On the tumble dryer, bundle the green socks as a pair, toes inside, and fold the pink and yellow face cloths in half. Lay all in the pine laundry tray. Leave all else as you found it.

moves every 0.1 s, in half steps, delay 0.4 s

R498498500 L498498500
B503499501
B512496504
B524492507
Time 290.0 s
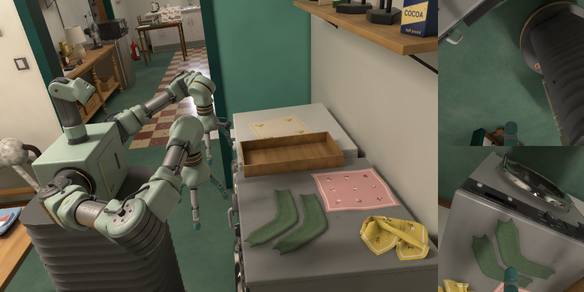C527 R466648447500600500506500600142t500418647i571541647m429541647e441610385 L473647529500600500494500400142t500582647i571459647m429459647e453601595

B534488510
B541485512
B546484514
B546484514
B542486513
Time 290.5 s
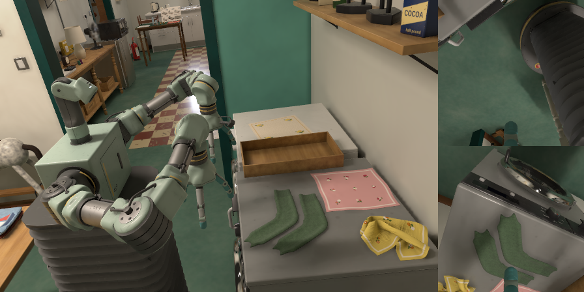C527 R473648447500600500504500600142t500418647i571541647m429541647e447610384 L478647528500600500496500400142t500582647i571459647m429459647e457601594

B535488511
B526491508
B515495505
hold
hold
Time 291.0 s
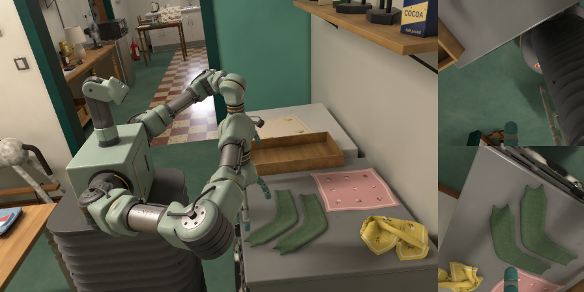C527 R500649442499600500499500600142t500418647i571541647m429541647e475610379 L502648524500600500501500400142t500582647i571459647m429459647e475601589

hold
hold
hold
hold
hold
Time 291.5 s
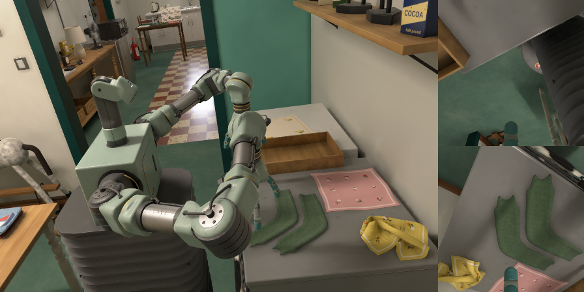C527 R504648442500600500498500600142t500418647i571541647m429541647e485609378 L505647524500600500502500400142t500582647i571459647m429459647e481601588

hold
hold
hold
hold
hold
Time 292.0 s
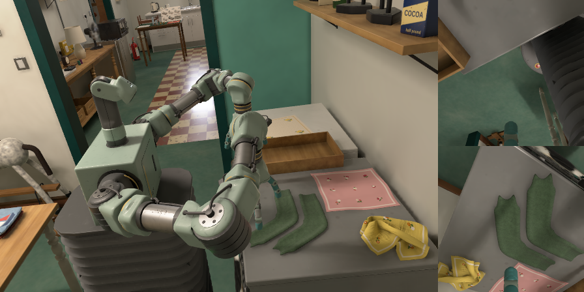C527 R505649442500600500498500600142t500418647i571541647m429541647e485610378 L506647524500600500502500400142t500582647i571459647m429459647e481601588

R502504502498488498500t500507500i494496500m506496500 L512508495496500500500t500492500i493504500m507504500
R504510504497476494500t500512500i490494500m510494500 L525516489494502501500t500488500i489506500m511506500
R509516507495466492500t500511500i490494500m510494500 L535522486490502499500t500489500i490506500m510506500
R511518507495462490500t500509499i491495499m509495499 L537524484490502499500t500491500i491505500m509505500
R511520507495460490500t500506500i491495500m509495500 L535524484490500499500t500494500i490506500m510506500
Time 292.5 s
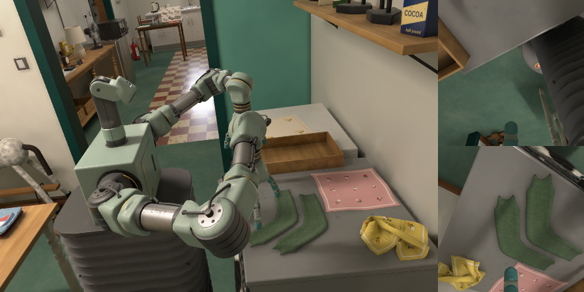C527 R505648442500600500498500600142t500418647i571541647m429541647e485610378 L506647524500600500502500400142t500582647i571459647m429459647e481601588

R509520507495460490500t500505500i490495500m510495500 L535524484490502499500t500495500i490506500m510506500
R511520507495460490500t500506500i490494500m510494500 L535522484490502499500t500495500i491505500m509505500
R511520507495458490500t500507500i490494500m510494500 L535522484490502499500t500493500i490506500m510506500
R511520505497458490500t500508500i490494500m510494500 L535522486490500499500t500492500i490506500m510506500
R511520505497460490500t500508500i490494500m510494500 L535524486492500501500t500492500i490506500m510506500
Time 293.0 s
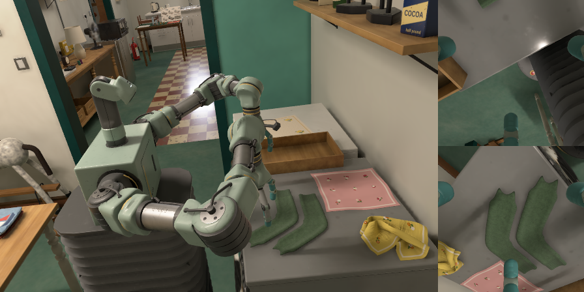C527 R508653443506600497471504595113t500434647i555532647m445532647e485609379 L514653520500600493501493400112t500566647i554469647m446469647e483606587

R511520505495460488500t500508500i490494500m510494500 L535522486492500501500t500492500i490506500m510506500
R511520507495460488500t500508500i490494500m510494500 L533522484492502499500t500492500i490506500m510506500
R511520507495460490500t500509500i489494500m511494500 L533522484490502499500t500491500i490506500m510506500
R513520507495460490500t500511500i491495500m509495500 L533522486490502499500t500490500i495503500m505503500
R513520507495458490500t500512500i495497500m505497500 L533522486490502499500t500488500i495502500m505502500
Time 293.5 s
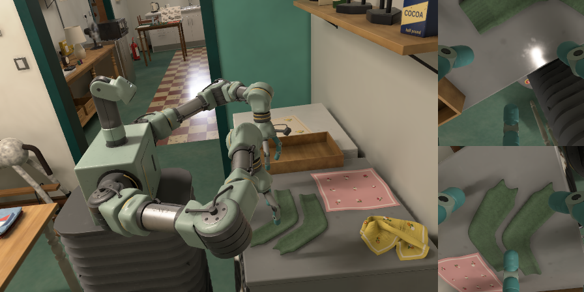C527 R511658444515599498442511581083t500445647i540523647m460523647e486611379 L523659517499599485500485401083t500555647i540477647m460477647e486612585

R511520505495458490500t500512500i497498500m503498500 L533522486490502499500t500488500
R511520505495460490500t500503500i496498499m504498499 L531520487492500499500t500496499i493504498m507504498
R511520505495460490500t500511497i484491494m516491494 L531520487492500499500t500488496i483510493m517510493
R511520505495460490500t500503499i498499499m502499499 L531520487492500499500t500497500i501500500m499500500
R511520505497458490500t500512497i489494496m511494496 L531520487490502501500
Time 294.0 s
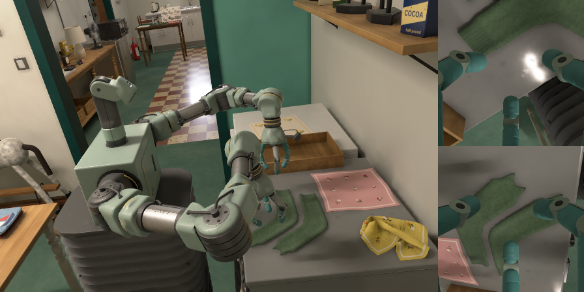C527 R515663446523597500420519557054t500460647i528516647m472516647e486612378 L531664513499598478498478402057t500540647i530483647m470483647e489617582

R513518507497460490500t500500502i508505503m492505503 L529520487492502501500
R513520507495460490500 L529518487492502499500
R511520507495460490500t500496502 L527518487492500499500
R511520505495458490500i504502501m496502501 L527518489492500499500
R511520505495458488500 L527518489492500499500
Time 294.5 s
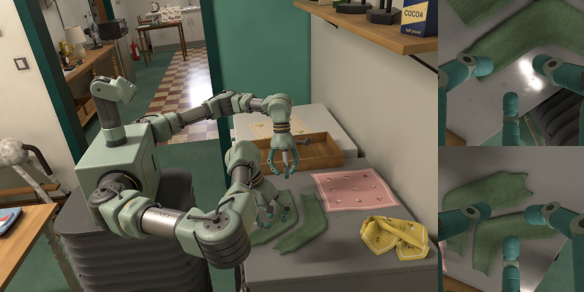C527 R518668447529596504409526531035t500470645i520512644m480512644e485615377 L538669510499596472498472404043t500532646i524486646m476486646e491622578

R513520505495460488500 L527518489492502499500
R513520505495460490500 L527518487492502499500
R513520505495460490500 L525516489
R511520507495458490500 L525516489494500501500
R511520507497460490500 L523516490492500501500
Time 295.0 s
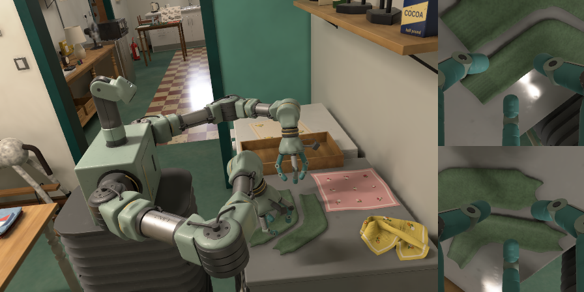C527 R521673449534593511406534500045t500469647i526515647m474515647e484619374 L545674507498594466497466406050t500533647i529484647m471484647e493626574

R511518505497462490500 L523514491492500499500
R510516503497466492500 L521514492494502499500
R509514505495470492500 L521514492494502499500
R507510505497476494500 L519514492494500501500
R504506504498484496500 L512508495
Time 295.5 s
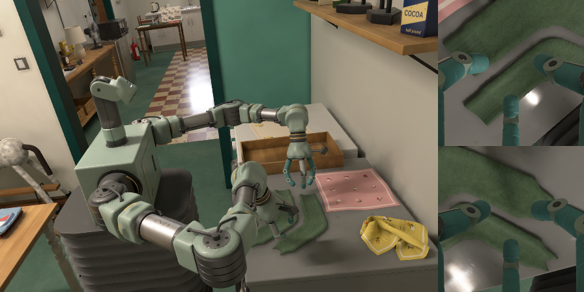C527 R525678450536591520415541466045t500469647i527515647m473515647e482622372 L552678504498592460496460408050t500533647i529484647m471484647e495630569

hold
R498498500
hold
hold
L498498500
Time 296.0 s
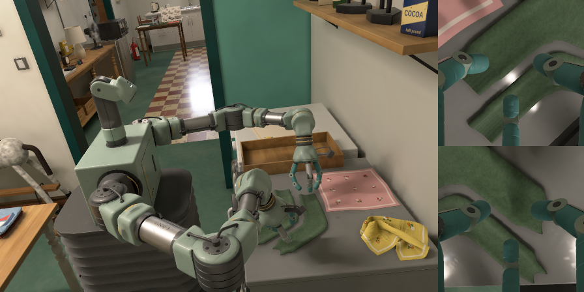C527 R527682451536590525426543449045t500469647i527515647m473515647e481625371 L557682502497590456496456410050t500533647i529484647m471484647e497632564

hold
R496496502
R496494502
hold
hold
hold
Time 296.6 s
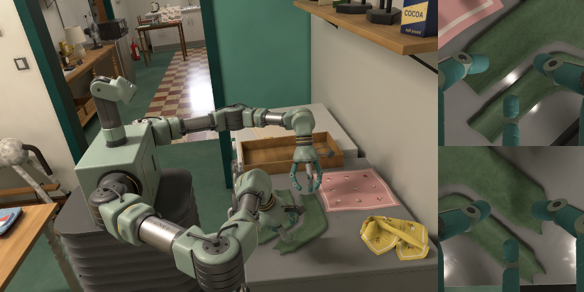C527 R527682451536590525426543449045t500469647i527515647m473515647e481625371 L557682502498590456496456410050t500533647i529484647m471484647e497632564

R498500500 L496500500t500504500i503498500m497498500
R502518504 L498516500t500507500i506496500m494496500
R505538506 L500534502500502498500
R505550506 L500546502i504498500m496498500
R504548504 L500546502
R500538504 L500536500
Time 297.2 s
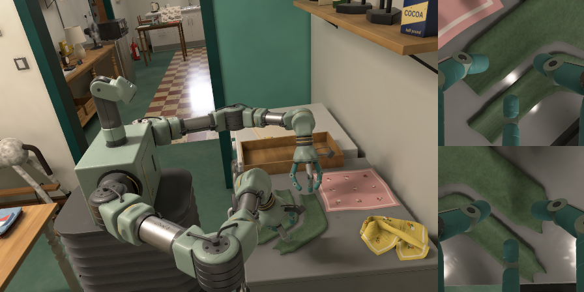C527 R527681451536590525426543449045t500469647i527515647m473515647e481625371 L557682502498590456496456410051t500534647i529483647m471483647e497632564

R498528502 L498526500
R498518500502502498500 L496518500
R498514500 L496512502500502500500
R498510500 L496508502
R498508502 L496506500
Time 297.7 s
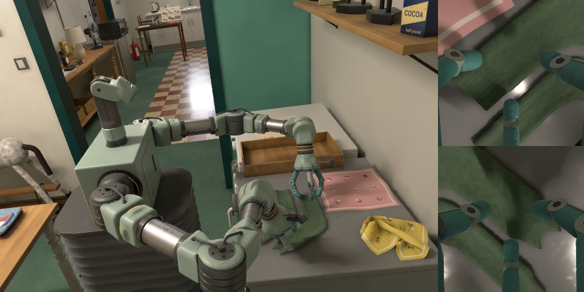C527 R528690452536590525426543449045t500469647i527515647m473515647e482631372 L557690502498590456495456410064t500540647i534480647m466480647e496637563

R498506502 L496504500
R496508502 L496504500
R498508500
R498506500m499502501 L498504500
Ri501503501 L498504500
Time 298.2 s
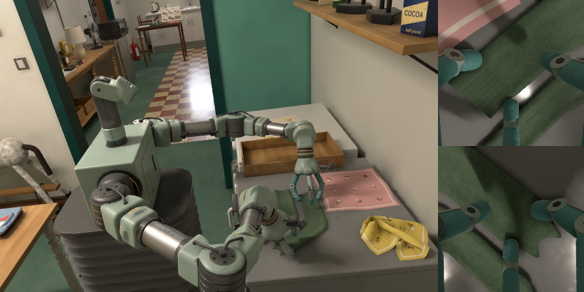C527 R528695452537590525426544450045t500469647i526515647m474515647e482634372 L557694502497590456494456410064t500540647i535480647m465480647e496639562

Rm498503501
Li500498500m500498500
Ri501504501m498504501
hold
Lm500498501
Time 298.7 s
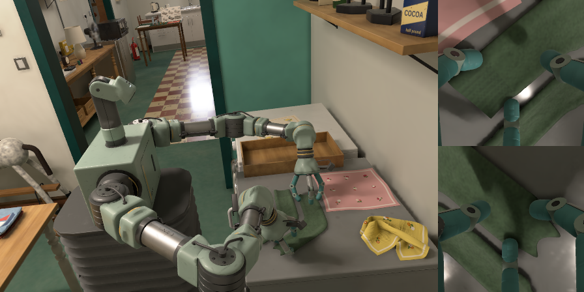C527 R528695452537589525426545450044t500469647i526514646m474514646e482634372 L557695503497590457494456410063t500540647i535481646m465481646e497639562

Rm498505502 L496504500
Rt500505500i498501501m502501501 Lt500495500i496500501m503500501
R496504500498500502500t500506500i496499501m503499501 L496504500498498500500i496501501m504501501
R496504498t500506500m504499501 L498504502t500494499m504502500
R496504498498498502500t500506499i496498500m504499500 Lt500494500i495502500m505502500
R494504499t500506500i495498500m504499500 L496506502t500495500i495502500m505502500
R494504497t500505500m504499500 L496504502t500496500i495502500m505501500
R494504497t500504500i496499500m504499500 L496504504t500495500i495501500m505501500
Rt500505500i496499501m503500501 L496504504t500495500i495501500m504501500
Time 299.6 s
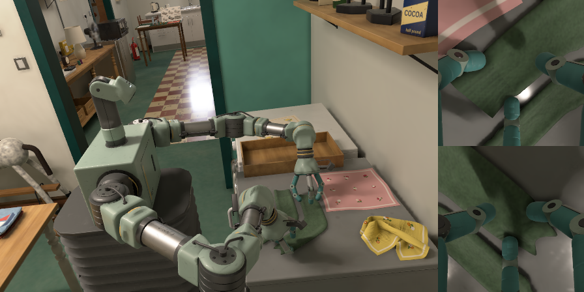C527 R528695452536590525426544450035t500475647i523512646m477512646e482634372 L558695503498590456495456410055t500534646i532483647m468483647e496640562

R494504499t500505500i496499501m503500501 L496504504t500495500i495501500m504501500
Rt500505500i496499501m503500501 L496504504t500495500i495501500m504501500
R494504499t500505500i496499500m504499501 Lt500495500i496501500m504501500
R494504499t500505500i495499500m504499501 L498502504t500495500i496501501m504500501
R494504497t500505500i496499500m504499501 L499502506t500495500i496501501m504500501
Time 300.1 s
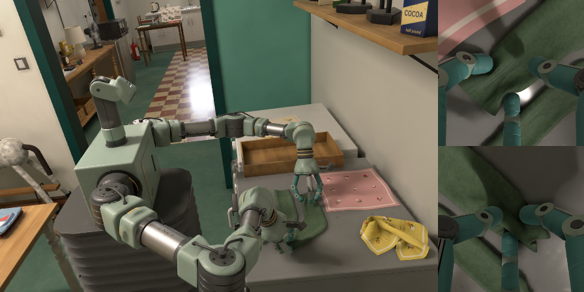C527 R527696452536590525426544449020t500483647i516508646m483508646e482634372 L557695503498590456495456410040t500526647i526487646m474487646e496640562

Rt500505500i496499501m504499501 Lt500495500i496501501m504500501
R494504499t500505500i496499501m504499501 L496504504t500495500i495501500m504501500
R494504499t500506499i496499500m505499500 L496504504t500495500i495501500m505501500
R494506499t500507499i495498500m506499500 L496504504t500495500i495501500m505501500
R494506499t500503498i494498499m502501499 L498504504t500495500i495501500
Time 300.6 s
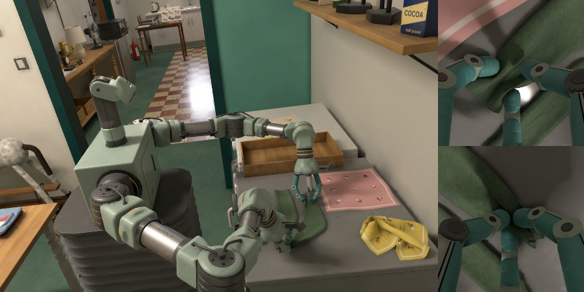C527 R527696451536590525426544449006t500490647i510505646m489504646e481634371 L558696504498590456495456410027t500519647i520490647m479490646e496640563

Rt500503498i493498499 L498504504t500495500i495501500m504500500
Rt500510495i491496495m510497495 L498502504t500495500i495501500m504500501
Rt500521489i479489485m523490486 L496502504t500495500m504500501
Rt500529481i469484472m534484473 L496502504t500495500i496501501m504500501
Rt500532477i466482467m537482468 L498504504t500494499i495501500m505500500
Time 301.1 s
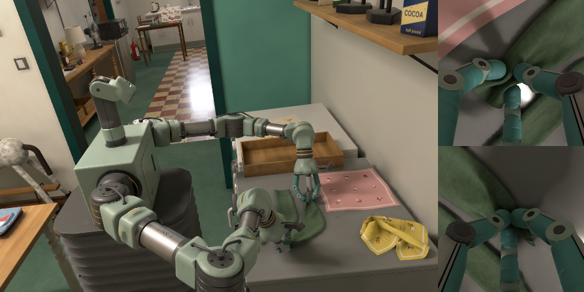C527 R526696451536590525426544449003t500491648i508503648m490503648e481634371 L558696505498590456495456411013t500511647i514494646m485493646e496640563

Rt500531478 L498504504t500493499m505501500
Lt500497499i498499500m506501500
Ri466483468 Li498499499m507501499
R496502498 L498502502t500490495i490504495m509503495
R496486498 L498488502t500479488i477511485m522510485
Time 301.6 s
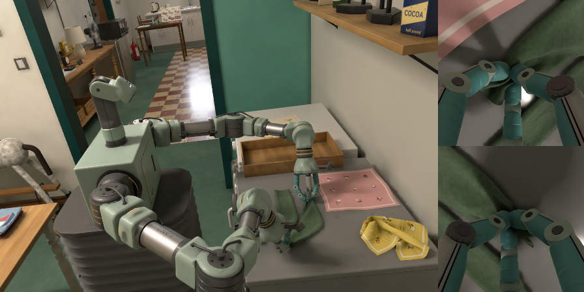C527 R526696451536590525426544449000t500493648i506502647m490503647e481634371 L558696505498590456495456411005t500508648i511496647m488495647e496641564

R494468501 L494468503t500470479i467517473m533516473
R483452508 L481450508t500468477i464519468m535519469
R469446515 L465446516
R452460523 L450460525500498500500
R445478528 L443478530i465520469
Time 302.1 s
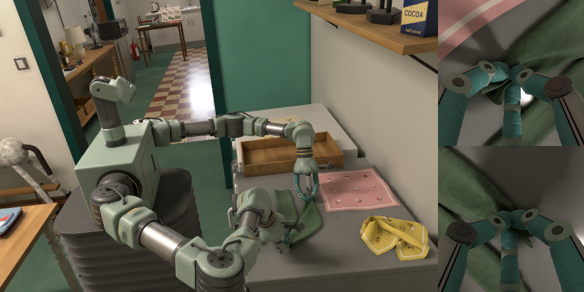C527 R526695451536590525426543449000t500493648i506502647m490503647e481634371 L558695506497590456495456410003t500506648i510495647m489495647e496640564

R441498530500498500500 L439498533
R441508530 L439508531
R447518528 L445518528
R452524523 L452522523
R464526518 L462524518
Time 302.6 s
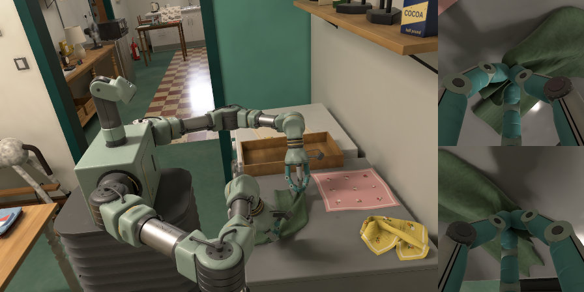C527 R518687455536590525426544449000t500493648i506502647m490503647e482629371 L549687510498590456496456410002t500505648i509495647m490495647e492636575

R471522515 L471520513
R483514508 L483514508
hold
hold
hold
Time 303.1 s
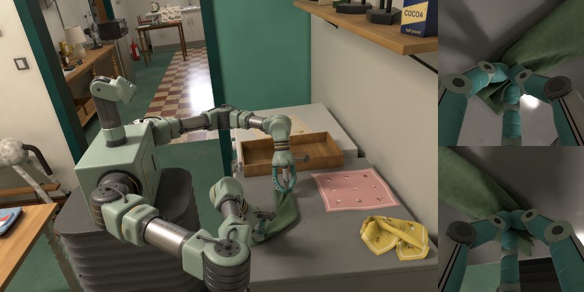C527 R507692460536590525426544448000t500493648i506502647m490503647e485632375 L538692516498590456496456410002t500505648i509495647m490495647e485640586

hold
hold
L496496500
L496494500
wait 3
R500494504t500530478i467483469m535482469 L496494496t500470478i466519470m534519470
R503490506t500516488i479490482m523489482 L495490492t500485487i478512482m522512482
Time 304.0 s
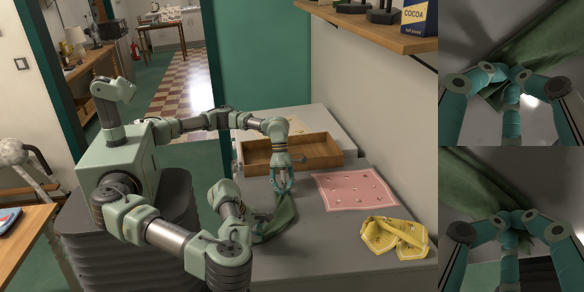C527 R506694461535590525426543448000t500493648i506502647m490503647e485634376 L537693516498590456496456410002t500505648i510495647m490495647e484641588

R505488510t500486499i507506497m496504497 L495488488t500514498i505496497m495496497
R507486509t500466500i524515500m476516500 L495488488t500533500i526484500m475484500
R507488507t500468500i528519501m472519501 L495488488t500538500i530480501m471481501
R505488508t500475500i527517502m475516502 L495488488500498500500i527483501m474484501
R503490506t500491499i514509500m488507500 L497490490t500511499i512493500m488493500
R501492506i506503500m497502500 L497492492i503499500m497498500
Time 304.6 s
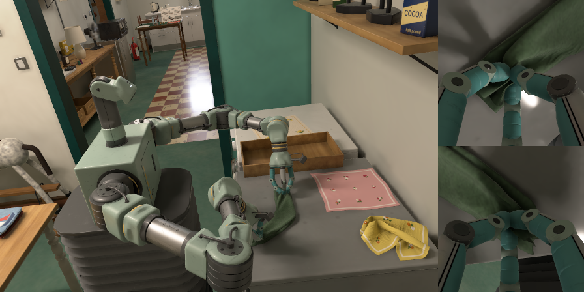C527 R506692462535590525426543448001t500492646i507502645m490503645e486633377 L536692515498590456496456410004t500508646i510496645m489496645e484641588

R500494502e503492506
hold
hold
R498498500
hold
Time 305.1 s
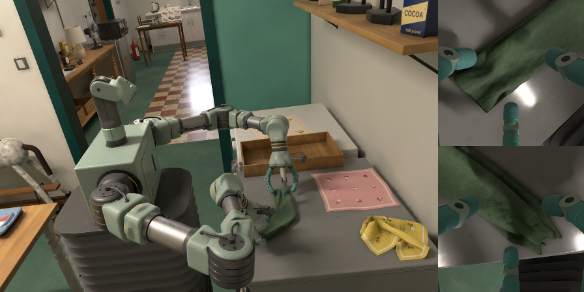C527 R508691463535590525426543448068t500458646i536521646m463521647e487632379 L536690513498590456497456410074t500545646i539477646m461478646e485640587

R498498500t500504500i497498500m504498500 L496500500t500496500i496502500m504502500
R494506501t500505500i496498500m504497500 L494506501t500495500
R492516503500502498500i496498500m504497500 L492516503502502498500i496502500m504503500
R490520503t500505500i496498500m504497500 L494520505t500495500i496502500m504503500
R492518501t500505500i496498500m505498500 L496518504t500495500i496503500m504503500
R494512499t500505500i496498500m505498500 L496512504t500495500i496503500m504502500
